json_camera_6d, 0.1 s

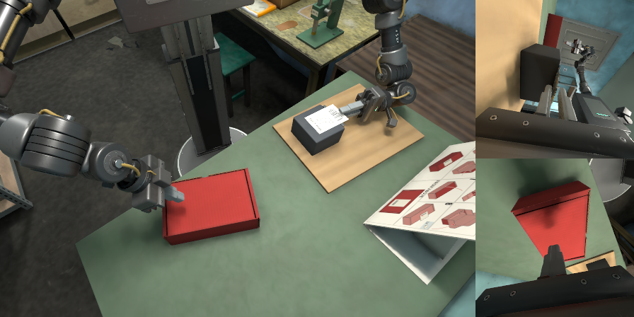R -145 93 632, 46 42 78, -16 -83 54, 0. L 334 -145 830, -94 30 -13, -5 -53 -84, 14. Base. Camera 727, -5 -54 -84
{"right": {"position": [-0.145, 0.093, 0.632], "rotation": [-0.872, 0.371, 0.320, -0.155, -0.829, 0.538], "gripper": 0.000}, "left": {"position": [0.334, -0.145, 0.830], "rotation": [0.324, 0.790, -0.520, -0.052, -0.534, -0.844], "gripper": 0.014}, "base": [0.000, 0.000, 0.000]}

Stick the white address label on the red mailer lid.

{"right": {"position": [-0.167, 0.115, 0.611], "rotation": [-0.872, 0.371, 0.319, -0.155, -0.828, 0.539], "gripper": 0.000}, "left": {"position": [0.333, -0.145, 0.830], "rotation": [0.324, 0.790, -0.520, -0.052, -0.534, -0.844], "gripper": 0.000}, "base": [0.000, 0.000, 0.000]}
